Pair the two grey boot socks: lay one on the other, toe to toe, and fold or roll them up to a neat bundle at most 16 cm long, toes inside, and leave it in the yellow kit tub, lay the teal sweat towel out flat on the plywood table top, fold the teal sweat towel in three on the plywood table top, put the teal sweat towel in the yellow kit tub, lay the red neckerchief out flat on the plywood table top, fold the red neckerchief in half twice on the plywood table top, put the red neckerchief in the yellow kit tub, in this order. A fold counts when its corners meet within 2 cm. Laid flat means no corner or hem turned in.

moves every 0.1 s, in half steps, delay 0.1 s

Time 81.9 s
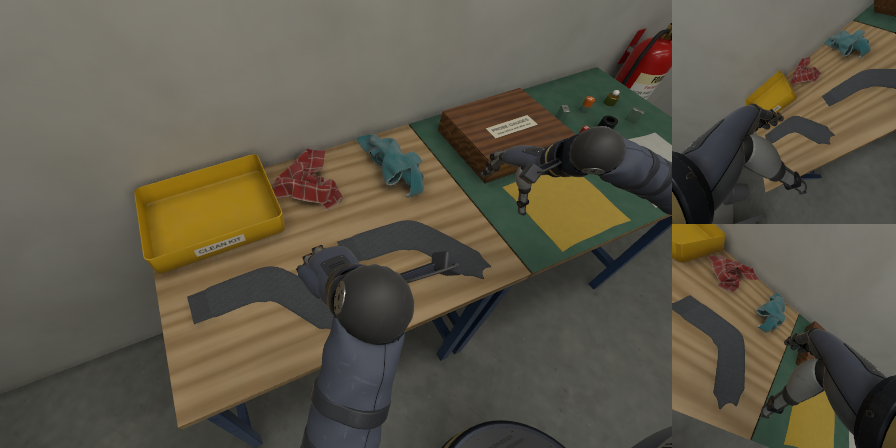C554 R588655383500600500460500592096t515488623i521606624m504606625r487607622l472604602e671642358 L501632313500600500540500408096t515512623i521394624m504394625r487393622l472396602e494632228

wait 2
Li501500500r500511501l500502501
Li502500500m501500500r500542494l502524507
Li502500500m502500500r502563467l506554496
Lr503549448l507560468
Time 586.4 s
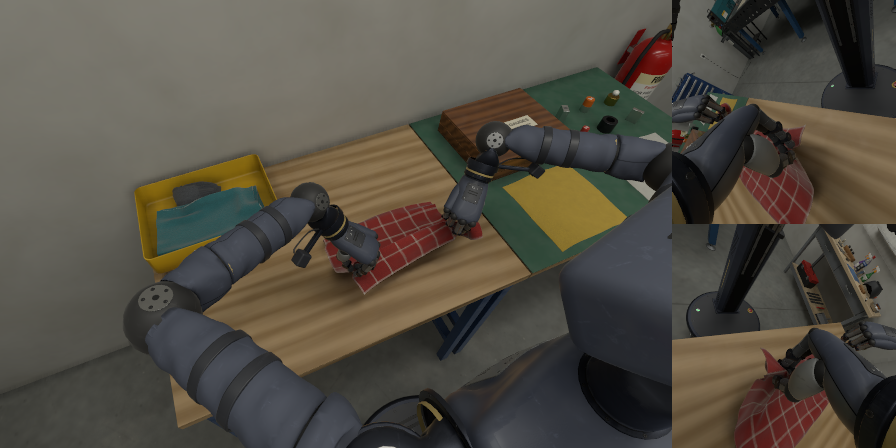C554 R572688374496600503459501409000t516530623i522544623m506542622r490542556l478542551e653628368 L512688349501600505405499531000t516469623i523454624m506457623r490457556l478458551e442622298

R529548435485500494500e518512486 L527548435485500494500e495522488
R526544437485500494500 L526544437485500494500
R526540439485500494500 L526540439485500492500
R523534444487500495500 L523536444487500493500
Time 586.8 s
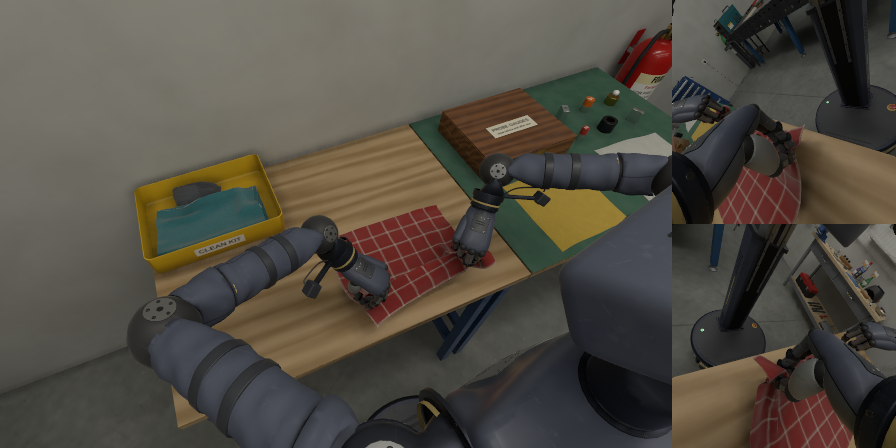C554 R578698360501600492459493409000t516530623i522544623m506542622r490542556l478542551e657632365 L518698335505600494405507531000t516469623i523454624m506457623r490457556l478458551e441628295

R521532450487500495500 L521532450487500495500
R519532457489500495500 L517530457489500495500
R515532467491500496500 L515530467491500496500e504518499
R509532480 L509534480
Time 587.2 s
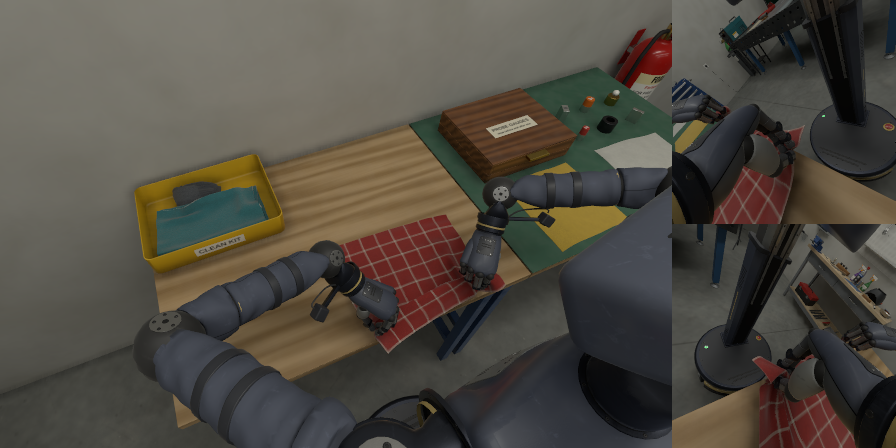C554 R583705350505598483458486410000t516530623i522544623m506542622r490542556l478542551e659635363 L522705324510598485406514530000t516469623i523454624m506457623r490457556l478458551e441633293

R504536491496500499500 L504536491496500499500
R500536500 L500536498
R498534501 L498534501500500500500
R498524501 L498526501
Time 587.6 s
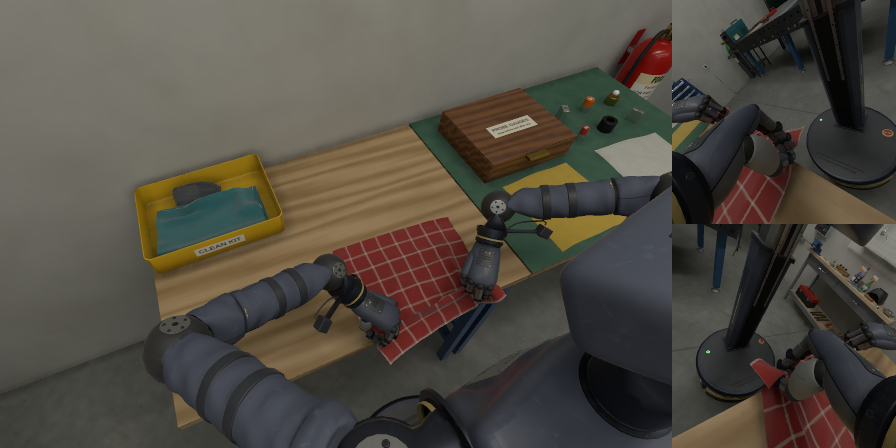C554 R584713348505598481458485411000t516530623i522544623m506542622r490542556l478542551e657639363 L523712322510598482406515530000t516469623i523454624m506457623r490457556l478458551e443637294

R500516500e495498505 L500516500
Re497496503 L502506500
R500502500 L500502500
hold
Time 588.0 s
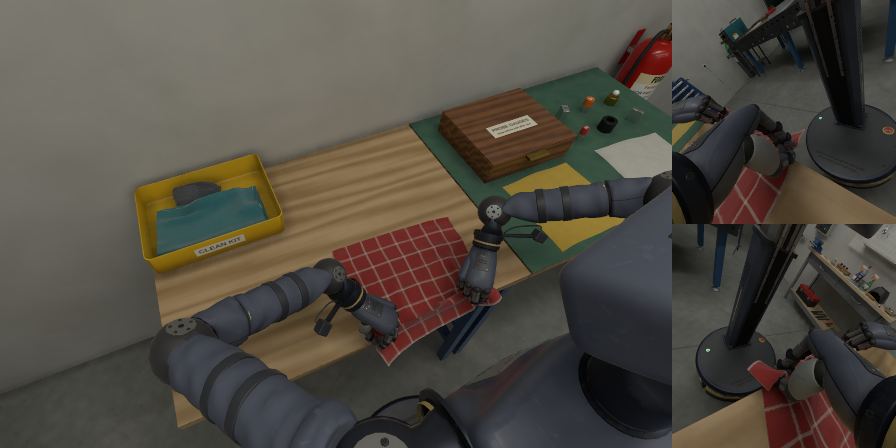C554 R584715348505598481458485411000t516530623i522544623m506542622r490542556l478542551e656639364 L523715322510598483406515530000t516469623i523454624m506457623r490457556l478458551e444638294

hold
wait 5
R501500502t500506498i500499499m500501500l500500501 L500502502t500492498i499500500m500500499r500500501l500500501
R503500503t499500500i502510502m501513502r500498502l500500503 Lt500499500i501490502m500489502r500501502l501501503
R503502503t499493501i503522503m501523503r500498507l501498506 Lt499507501i502482502m501477502r500502505l501502507
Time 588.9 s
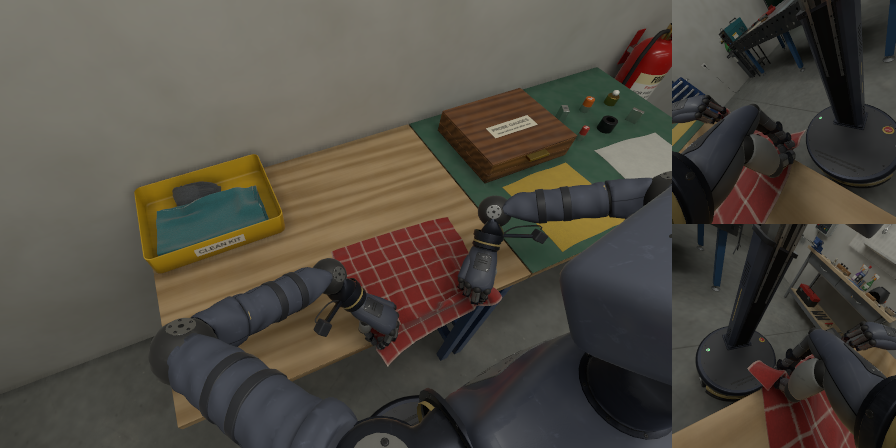C554 R584715348505598481458485410000t516530623i523544623m506543623r490542556l478542551e656639364 L523715323510598483406515530000t516468623i522452624m506455623r490457556l478459551e444638294

R503502503t500491502i502526503m500525503r500499505l501498505 L498502500t499511502i501477501m500475502r500502508l500501505
R503500503t500489502m500518501r500500503l500499503 Lt499513501m500482500l500501503
R505502503t499489502i499511499r500500502l500500502 Lt499512502r500501505l500500502
R505504505t499490501r500500502 L498502501t499512501r500500502
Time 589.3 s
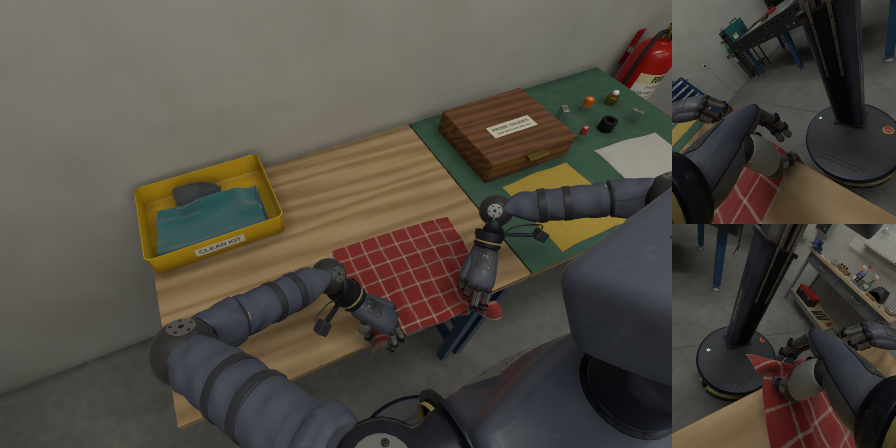C554 R585715348505598481458485411029t516526624i525569626m506570626r490541562l478540557e657638363 L523715322510598483406515530029t516473623i524429626m507429625r490459564l478460557e444638294

R505504505t499490501r500500502l500500502 Lt499511501l500500502
Rt499490501r500500502 L495504503t499511501
R505506503t499491501r500500502l500499501
R505506505t499492501 Lt499509501
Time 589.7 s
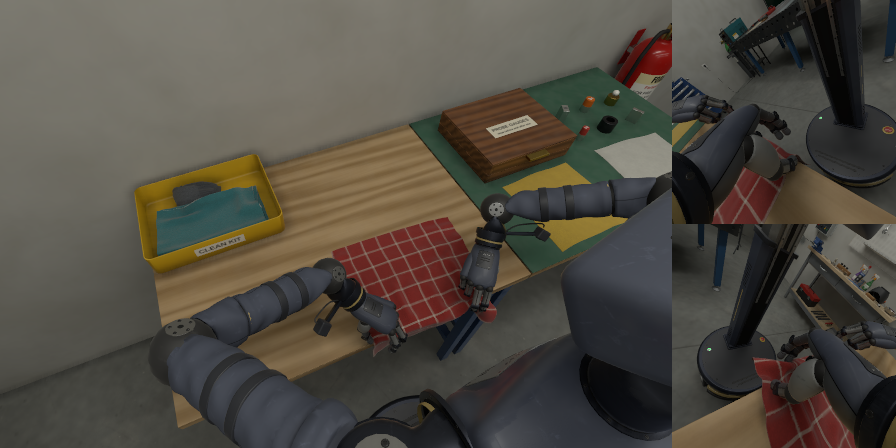C554 R585715349505598481458485411035t515522624i524572626m506572625r490540565l478540559e657638363 L523715323510598483406515530035t515478624i524428626m507427625r490460566l478461559e443638294

R505506505t499492501
R505506505l501500500 L495506503
R505506503 Lt499509501
hold
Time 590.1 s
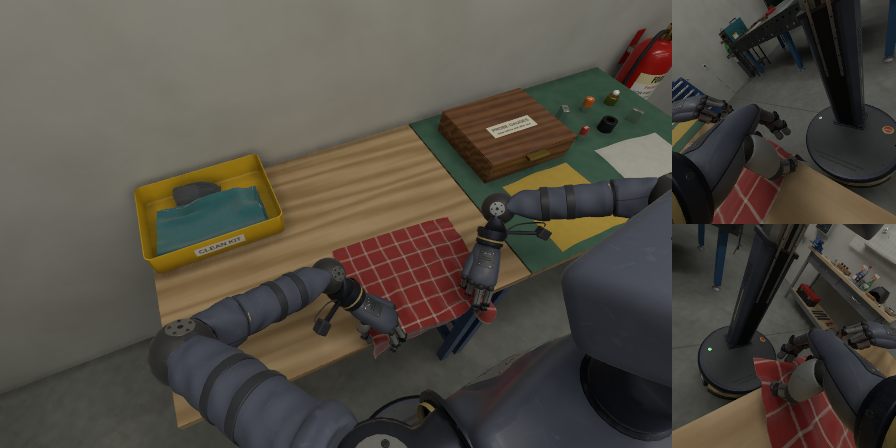C554 R586715350505598481458485410037t515521624i524572626m506572625r490540566l479539559e658638363 L522715323510598483406515530036t515478624i524428626m507427625r490460566l478461559e443638294

R503506503 L498504501
R503498503 L496496501
R503488505 L495486503t499508501
R503468505t500497500 L495468503t500504501e492480498
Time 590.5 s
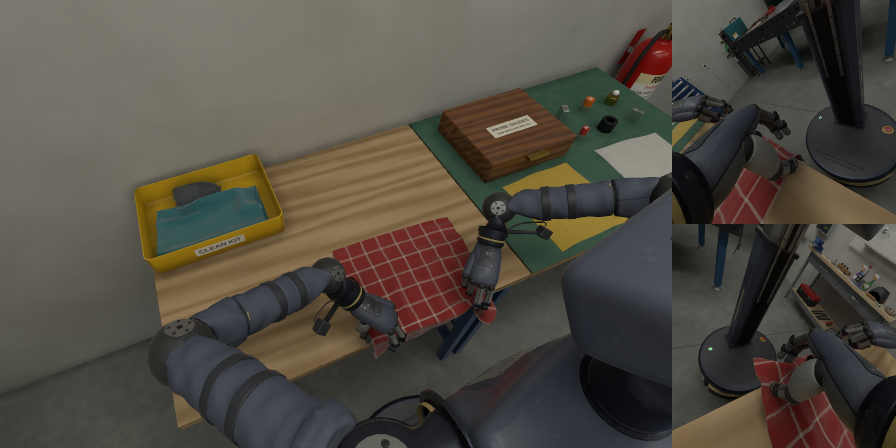C554 R587714350505598481458485410041t514516625i524572626m506572625r490540566l479539559e658637363 L522714323510598483406515530042t514485625i524428626m507427625r490460566l478461559e443638293

R503452505500502500500t501506500i500495500m500496500 L494452500t501495500i500505500m500504500e488468497
R502450509502506500500t501515500i500487500m500488500 L493450504500494500500t501485500i500513500m500512501
R498458514500512502500t501515500m500488500 L491458512502486499500t501484499m500512500
R496470524500522502500t500513499m500494499 L490470524502476499500t500485499i500507499m500506499
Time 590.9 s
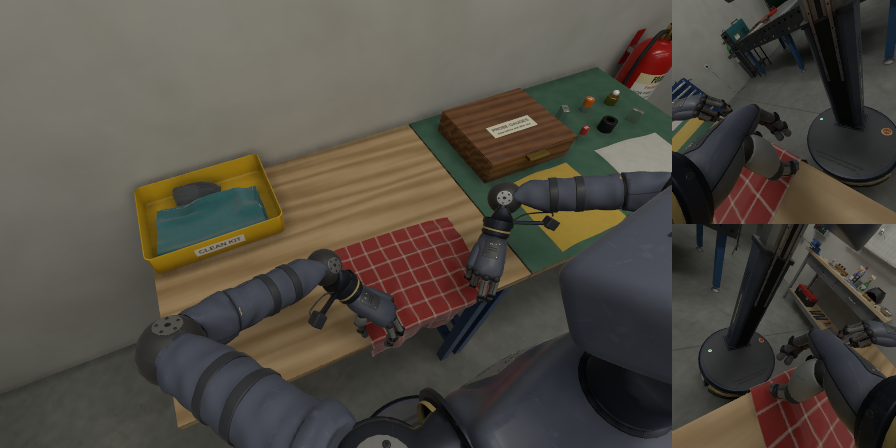C554 R587705352504598481455485412025t515524625i524564626m507564626r490540566l479539559e662633362 L521705324511598484405515527027t515477625i524436626m507435626r490460566l478461559e440632291

R494480532501530502500t500506499m500497499 L488480532502470499500t500494499m500503499
R495486534503534503500t500502499i500498499 L487486536504466499500t500496500i500501500
R494488533503536505500t500504499i499497499m500497500r500500499l500500499 L487488536504464499500t500500499m499500500
R492490531501536504500t500501500i500499500m500501500r500499500l500499500 L487488536504464499500t500495498i499503499m499502499r500500499l501500499e488486481
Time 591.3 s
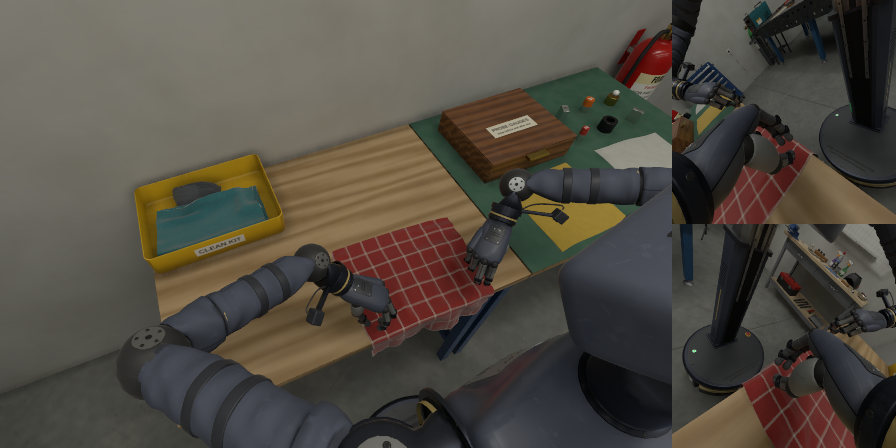C554 R585701358498598482437485424011t515533624i524559625m507559625r490540566l479539559e667631358 L518701331515598489401515505012t515467624i524441625m507440625r490460566l478461559e437630286

R494490533501536504500t500505499i500498500m500499500r500500499l500500499 L487488536504464499500t500499500i500501500m500500501r499500500l501500500e490486483
R493488535503536505500t500500501i500502501m500501501r500500501l500500501 L487488536504464499500t500495499i500502499m500502499r500500499l501500499e490486483
R494488533503536505500i500502500 L489490536504464499500t501491498i500504499m500504499r500500497l500500497e490488483
R492488531503536505500 L489488536506464500500t500501501i500498500m500500501r500500501l500500501e493484488
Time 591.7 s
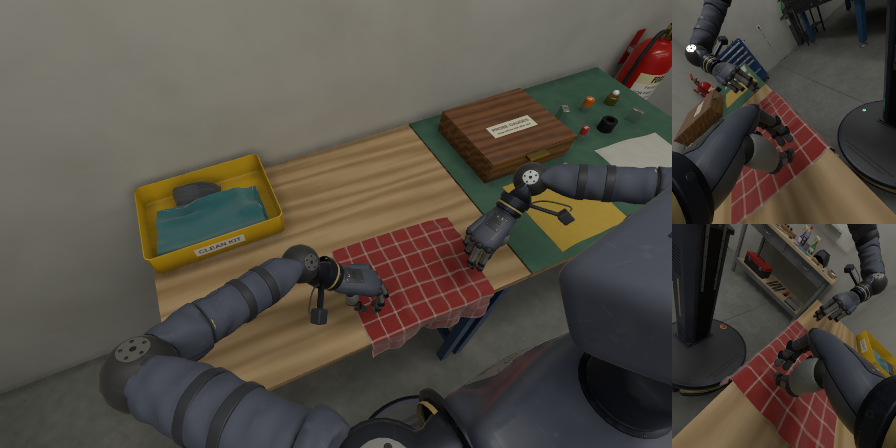C554 R584698366491598485420484443008t515535624i524558626m507559625r490540566l479539559e671629355 L515698339517598496404516479006t515463623i523443625m506441624r490460565l479461559e435627282

R492488531503536505500 L489488536507464498500t500502501i500499501m500500501r500500501l500500501e494484490
R492488533503536505500 L487488536504464499500t499506502i500497501m500498501r500500502l500500502
R492490533503536503500 L487490536504464499500
R494492533503536503500 L489492536504464499500
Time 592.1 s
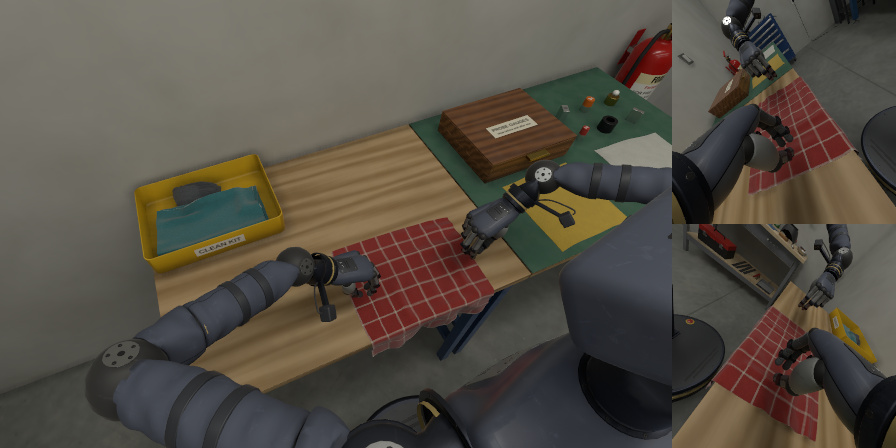C554 R581696373484598490408482466010t515534625i524559625m507560626r490540566l479539560e675627352 L513696347518598504413518455008t515465624i523442625m506441625r490460566l479461559e434623281

R494494532503536505500 L489496534504464499500
R494500532503534505500e508490492 L487500534504466499500
R495506530501532504500e505492495 L488504530504468499500e502494507
R493510529501532504500e502494499 L490510531504468499500
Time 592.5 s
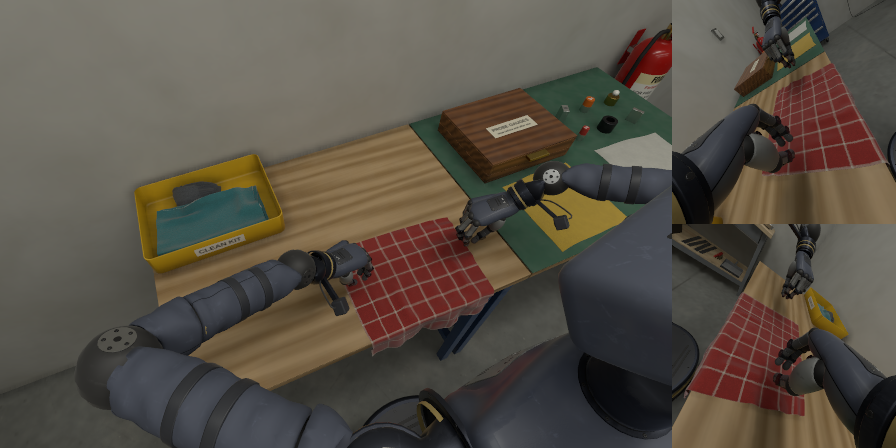C554 R580695380480598496403479490010t515534625i524559625m507560626r490540566l479539560e676625350 L510695355516598512427520435010t515466624i523441625m506441625r490460566l478461559e434617284

R492514531503534503500e503502497 L487514534504466499500
R492514531503536503500e502498499 L485514535504464499500
R494516532503538503500 L485514535506462500500
R494514532503536503500 L487514536506464500500
